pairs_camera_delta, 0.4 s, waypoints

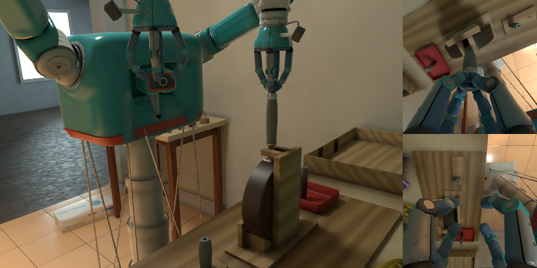R -80 -115 620, 3 96 27, -3 -27 96, 45, tips 0 -29 123, 29 0 123, 0 29 123, -29 0 123. L 161 -112 748, 4 97 26, -40 25 -88, 3, tips 0 7 125, 8 0 125, 0 -9 125, -7 0 125. Base. Camera 500, -4 -96 -26

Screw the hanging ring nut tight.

R: grip=-1 thumb thumb_x=+0 thumb_y=+0 thumb_z=+0 index index_x=+0 index_y=+0 index_z=+0 middle middle_x=+0 middle_y=+0 middle_z=+0 ring ring_x=+0 ring_y=+0 ring_z=+0 | L: position x=+0 y=+0 z=+1 rotation rx=+1.4 ry=+34.5 rz=+9.1 grip=-3 thumb thumb_x=+0 thumb_y=-29 thumb_z=-24 index index_x=-39 index_y=+0 index_z=-36 middle middle_x=+0 middle_y=+36 middle_z=-34 ring ring_x=+37 ring_y=+0 ring_z=-34 | base forward=+0 left=+0 turn_left=+0.0
